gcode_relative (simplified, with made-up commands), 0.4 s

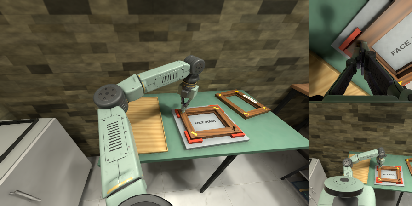R 681 -268 68, 0 0 -100, -73 -68 -1, 0. Base. Camera 240 -16 490, 77 -15 -62, -19 -98 0

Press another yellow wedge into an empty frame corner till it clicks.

G91 G1 X-0.1 Y0.7 Z-18.5 A0.0 B0.0 C0.0 S0.1
